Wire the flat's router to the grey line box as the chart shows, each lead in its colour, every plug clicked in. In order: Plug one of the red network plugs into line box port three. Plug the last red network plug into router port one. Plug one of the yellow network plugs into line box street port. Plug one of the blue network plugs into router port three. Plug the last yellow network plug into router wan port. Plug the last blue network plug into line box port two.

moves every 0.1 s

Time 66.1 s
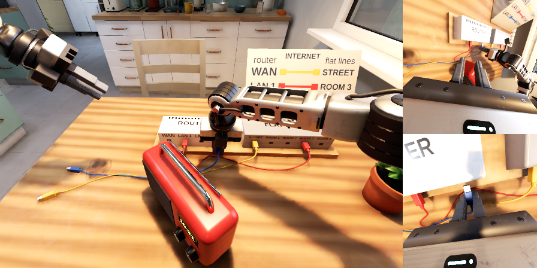C541 R513610354500598521600500497014e569542298 L440558351565573522576437484022e382534273

R499498501497501499500
R499498502497501500500
R500500504
R500501505
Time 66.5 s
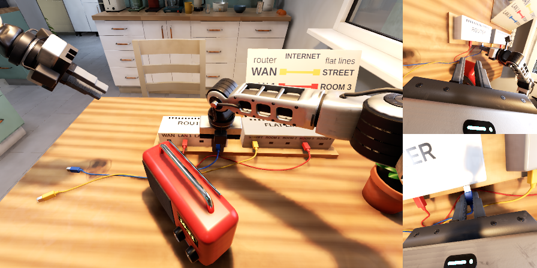C541 R513609355501598517600500497014e567542299 L440558351565573522576437484022e382534273

R500500506
R500499506
R500500506
R500499508
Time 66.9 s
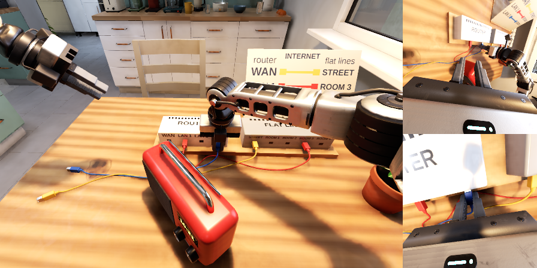C541 R513609357501599517600500497014e565543299 L440557351565573522576437484022e382534273

R500499508
R500499508
R500499509
R500499509
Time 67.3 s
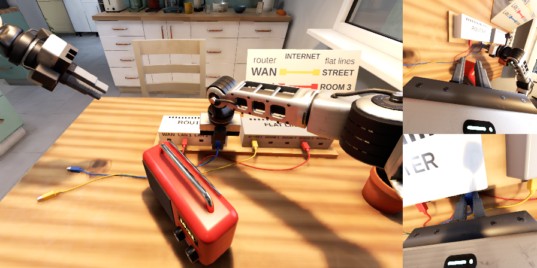C541 R513609359501599516600500496014e563543299 L440557351565573522576437484022e382534273

hold
R500499504
R500499502
R500499500
